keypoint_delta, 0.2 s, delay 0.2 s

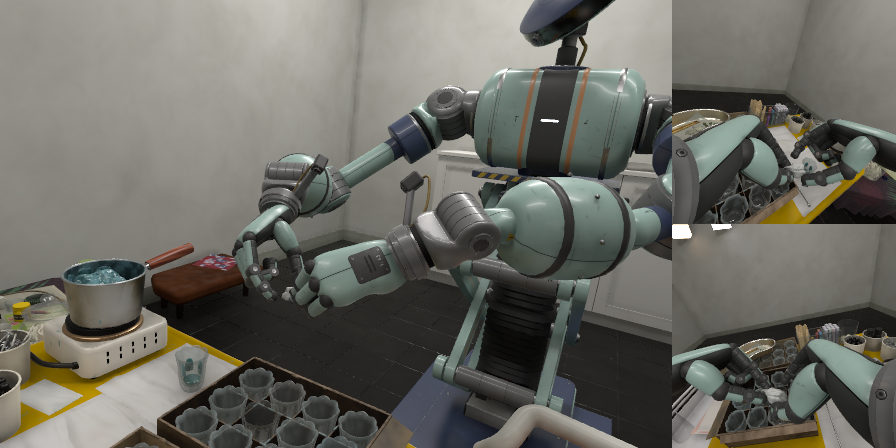R -51 218 534, 48 70 -53, -74 0 -67, 16, tips 15 25 124, 15 69 125, 7 43 74, -10 40 66. L -26 216 512, -49 67 56, 75 0 67, 0, tips 14 -37 125, 16 -54 126, 7 -45 64, -10 -42 57. Camera 896, 2 22 97, 100 -8 0

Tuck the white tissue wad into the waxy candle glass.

R489493510t500500500i500499501m500500500r500500500 L500500500t502490497i502509497m500500500r500500500
